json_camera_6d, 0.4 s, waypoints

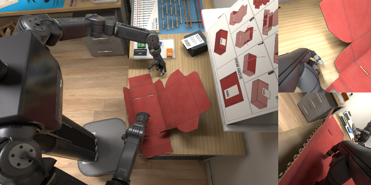R 28 156 933, 36 37 86, -11 -89 43, 42, tips 12 2 105, 13 76 105, 5 37 62, -8 34 56, -18 33 50. L 95 -112 1013, -37 80 48, -92 -23 -31, 41, tips 13 -3 99, 13 -76 99, 5 -36 63, -8 -34 56, -18 -33 50. Base. Camera 1723, -10 -43 -90
{"right": {"position": [0.028, 0.156, 0.933], "rotation": [-0.926, 0.251, 0.281, -0.111, -0.894, 0.433], "gripper": 0.042, "thumb": [0.012, 0.002, 0.105], "index": [0.013, 0.076, 0.105], "middle": [0.005, 0.037, 0.062], "ring": [-0.008, 0.034, 0.056], "little": [-0.018, 0.033, 0.050]}, "left": {"position": [0.095, -0.112, 1.013], "rotation": [0.139, 0.553, -0.821, -0.920, -0.234, -0.313], "gripper": 0.041, "thumb": [0.013, -0.003, 0.099], "index": [0.013, -0.076, 0.099], "middle": [0.005, -0.036, 0.063], "ring": [-0.008, -0.034, 0.056], "little": [-0.018, -0.033, 0.050]}, "base": [0.000, 0.000, 0.000]}

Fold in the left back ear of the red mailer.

{"right": {"position": [0.029, 0.162, 0.942], "rotation": [-0.929, 0.247, 0.277, -0.112, -0.897, 0.427], "gripper": 0.040, "thumb": [0.019, 0.005, 0.104], "index": [0.014, 0.078, 0.105], "middle": [0.005, 0.037, 0.063], "ring": [-0.008, 0.034, 0.055], "little": [-0.017, 0.033, 0.050]}, "left": {"position": [0.096, -0.079, 1.003], "rotation": [0.141, 0.562, -0.815, -0.920, -0.230, -0.318], "gripper": 0.041, "thumb": [0.013, -0.002, 0.098], "index": [0.013, -0.076, 0.099], "middle": [0.005, -0.037, 0.063], "ring": [-0.008, -0.034, 0.056], "little": [-0.017, -0.033, 0.050]}, "base": [0.000, 0.000, 0.000]}
